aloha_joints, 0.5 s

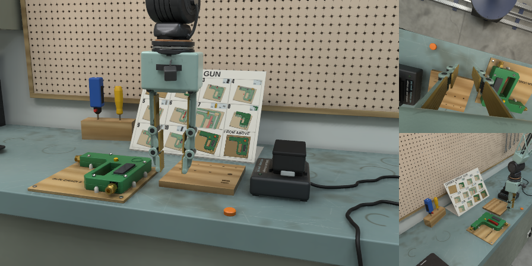R joints 12 40 120 3 20 -22, 674 -135 92, 1 1 -100, -12 99 1, 46. Torso joints 164. Camera -65 -394 349, 94 25 -24, 26 -97 1
[0.214, 0.697, 2.089, 0.045, 0.353, -0.376, 0.26, 0.164]

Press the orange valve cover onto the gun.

[0.387, 0.711, 2.084, -0.008, 0.347, -0.598, 0.26, 0.164]
